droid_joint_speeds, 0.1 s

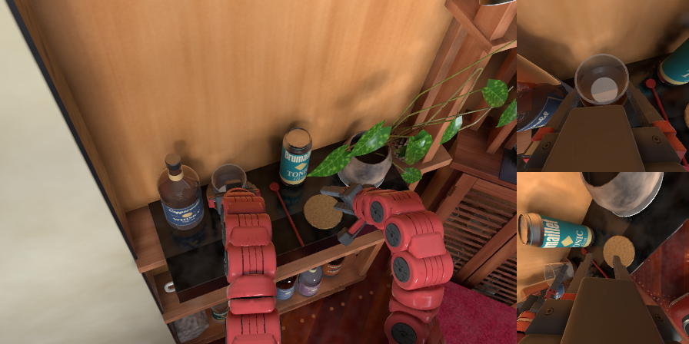R joints 31 18 -31 21 -36 -36 52, 758 -163 94, 61 10 -78, -68 -43 -59, 38. L joints 13 29 -16 5 -9 -21 9, 881 37 58, 66 -11 -74, -17 -99 -1, 80. Torso joints 611. Camera 330 210 1054, 49 -22 -85, -37 -93 2

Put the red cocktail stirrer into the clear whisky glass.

[-0.29, -0.05, 0.08, 0.05, -0.10, 0.07, -0.61, 0.52, 0.53, -0.19, -0.47, 0.34, -0.66, -0.34, -0.21, 0.00, 0.000]
